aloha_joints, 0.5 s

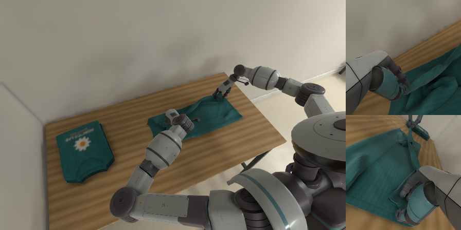R joints 98 44 -85 68 117 -65 -76, 812 -257 24, 0 0 -100, 3 100 0, 36, tips 22 30 153, 30 86 155, 6 86 155. L joints 71 56 -56 126 24 -80 68, 687 225 111, 17 2 -99, -98 -12 -17, 0, tips 22 -55 152, 31 -69 156, 6 -62 154. Torso joints 449. Base. Camera 99 501 1080, 53 -26 -81, -40 -92 3
[1.239, 0.983, -0.986, 2.192, 0.422, -1.389, 1.187, 0.00, 0.022, -0.055, 0.152, 0.031, -0.069, 0.156, 0.006, -0.062, 0.154, 1.716, 0.768, -1.483, 1.183, 2.050, -1.133, -1.327, 0.30, 0.022, 0.030, 0.153, 0.030, 0.086, 0.155, 0.006, 0.086, 0.155, 0.449, 0.000, 0.000, 0.000]

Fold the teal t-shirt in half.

[1.204, 0.980, -0.996, 2.207, 0.362, -1.407, 1.233, 0.00, 0.023, -0.066, 0.147, 0.029, -0.055, 0.151, 0.006, -0.058, 0.151, 1.716, 0.766, -1.486, 1.180, 2.048, -1.134, -1.327, 0.31, 0.022, 0.030, 0.153, 0.030, 0.087, 0.155, 0.005, 0.087, 0.155, 0.449, 0.000, 0.000, 0.000]
